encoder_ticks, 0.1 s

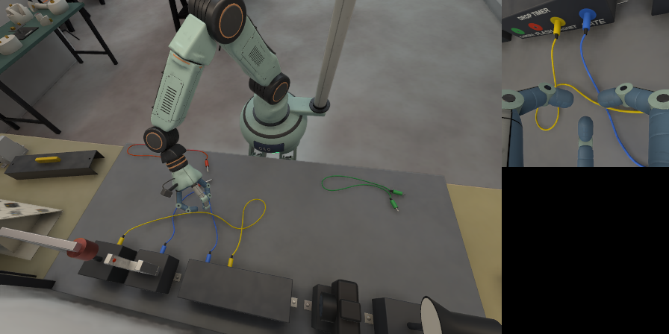R joints 37 17 115 65 53 37, 451 -147 96, 50 44 -75, -34 -69 -64, 31, tips 0 -23 132, 20 12 133, -20 12 133. Torso joints 205. Base. Camera 683 114 753, -51 -18 -84, -18 98 -9
2469,2238,3352,2793,2654,2475,31,0,-23,132,20,12,133,-20,12,133,205,0,0,2048

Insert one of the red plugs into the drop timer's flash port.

2492,2258,3313,2717,2704,2430,30,0,-23,132,20,12,133,-20,12,133,205,0,0,2048
